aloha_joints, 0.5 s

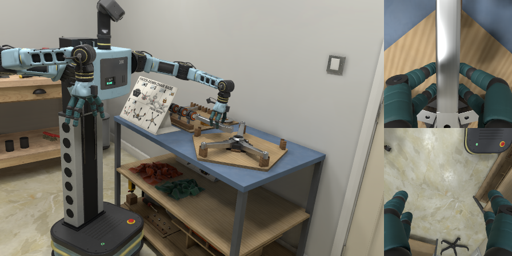R joints 56 105 -41 126 106 -98 -64, 324 -401 1044, 0 0 -100, 0 100 0, 112, tips 19 -66 131, 19 66 131, -19 66 131, -19 -66 131. L joints 74 52 -79 72 -96 93 105, 517 368 870, -15 1 -99, 6 100 0, 24, tips 19 20 130, 19 -20 130, -19 -21 131, -19 21 131. Torso joints 681. Base. Camera 1156 -1230 1398, -42 85 -31, 88 46 7
[1.285, 0.916, -1.380, 1.249, -1.682, 1.627, 1.829, 0.22, 0.019, 0.020, 0.130, 0.019, -0.020, 0.130, -0.019, -0.021, 0.131, -0.019, 0.021, 0.131, 0.982, 1.830, -0.718, 2.196, 1.852, -1.709, -1.124, 1.00, 0.019, -0.066, 0.131, 0.019, 0.066, 0.131, -0.019, 0.066, 0.131, -0.019, -0.066, 0.131, 0.681, 0.000, 0.000, 0.000]

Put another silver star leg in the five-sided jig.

[1.253, 0.894, -1.388, 1.220, -1.694, 1.581, 1.809, 0.08, 0.019, 0.003, 0.123, 0.019, 0.010, 0.116, -0.019, 0.009, 0.116, -0.019, -0.010, 0.115, 0.982, 1.832, -0.719, 2.195, 1.853, -1.708, -1.125, 1.00, 0.019, -0.066, 0.131, 0.019, 0.066, 0.131, -0.019, 0.066, 0.131, -0.019, -0.066, 0.131, 0.681, 0.000, 0.000, 0.000]
